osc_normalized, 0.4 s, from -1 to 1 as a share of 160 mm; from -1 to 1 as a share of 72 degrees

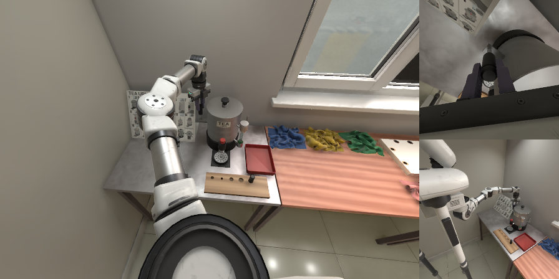R 921 -10 255, 0 0 -100, 64 -77 0, 23. Base. Camera 248 -6 742, 67 -5 -74, -8 -100 0

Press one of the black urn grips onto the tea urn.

[0.000, -0.001, -0.068, 0.000, 0.000, 0.000, 1.00, 0.000, 0.000, 0.000]
